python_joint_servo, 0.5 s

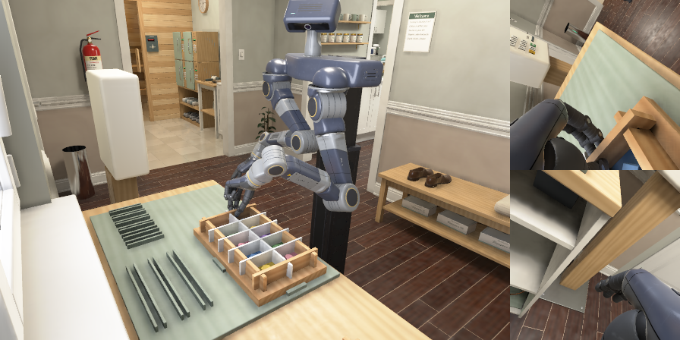R joints 84 -50 -3 122 36 -70 -94, 211 -240 786, 0 0 -100, 100 0 0, 96, tips 15 -12 123, 21 106 124, 4 106 125, -13 107 122, -28 104 102. L joints 87 23 -69 113 61 -94 -81, 402 245 933, 36 6 -93, -22 98 -2, 6, tips 15 -36 124, 23 -57 126, 6 -57 126, -10 -40 60, -20 -38 54. Torso joints 623. Base. Camera 656 1145 1448, -31 -87 -37, -94 33 1
right.servo_j([1.468, -0.880, -0.057, 2.134, 0.635, -1.227, -1.643])
right.gripper.move(0.096)
right.move_thumb(0.015, -0.012, 0.123)
right.move_index(0.021, 0.106, 0.124)
right.move_middle(0.004, 0.106, 0.125)
right.move_ring(-0.013, 0.107, 0.122)
right.move_little(-0.028, 0.104, 0.102)
left.servo_j([1.526, 0.404, -1.199, 1.980, 1.068, -1.637, -1.408])
left.gripper.move(0.006)
left.move_thumb(0.015, -0.036, 0.124)
left.move_index(0.023, -0.057, 0.126)
left.move_middle(0.006, -0.057, 0.126)
left.move_ring(-0.010, -0.040, 0.060)
left.move_little(-0.020, -0.038, 0.054)
torso.move(0.623)
base.move(0.000, 0.000, 0.000)

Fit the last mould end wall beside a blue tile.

left.servo_j([1.535, 0.393, -1.206, 1.979, 1.059, -1.637, -1.418])
left.gripper.move(0.008)
left.move_thumb(0.015, -0.035, 0.124)
left.move_index(0.023, -0.059, 0.125)
left.move_middle(0.006, -0.059, 0.126)
left.move_ring(-0.010, -0.041, 0.060)
